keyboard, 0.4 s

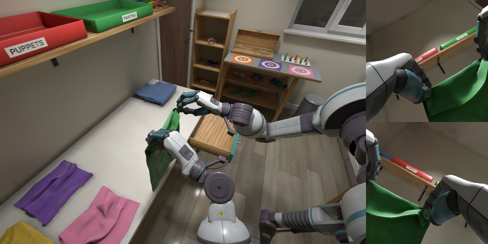R 10 461 577, -85 49 20, -47 -87 12, 0, tips 21 54 151, 28 66 153, 5 71 155. L -77 461 387, -72 49 50, 41 87 -27, 0, tips 22 -53 151, 30 -72 155, 6 -68 153. Base. Camera 1649, 3 68 73, 100 -4 0

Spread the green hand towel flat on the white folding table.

R> a17 f36 s3 k2 l6 L> a16 f36 s2 k3 l5
